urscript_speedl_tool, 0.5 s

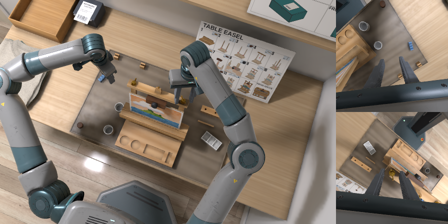R 58 1098 369, -8 98 -20, -99 -11 -12, 44. L -252 1219 512, 0 100 0, -65 0 76, 44. Camera 1455, 0 96 28, 100 0 0

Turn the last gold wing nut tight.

speedl(in_tool([-0.001, 0.001, 0.002, 0.01, 0.00, -0.23]), a=5) # right
rq_move(168) # right
speedl(in_tool([0.000, 0.000, 0.000, 0.00, 0.00, 0.00]), a=5) # left
rq_move(167) # left
